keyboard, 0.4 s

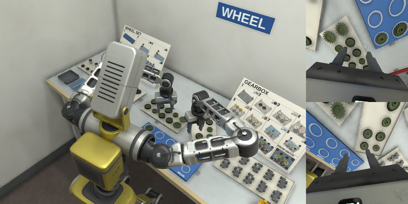R 211 924 793, 0 100 1, 96 0 29, 52. L 69 945 944, -1 100 -1, -99 -1 -11, 58. Base. Camera 1045, 0 68 73, 100 0 0

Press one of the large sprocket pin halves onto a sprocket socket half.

R> d86 f1 s15 q5 L> d57 f16 s29
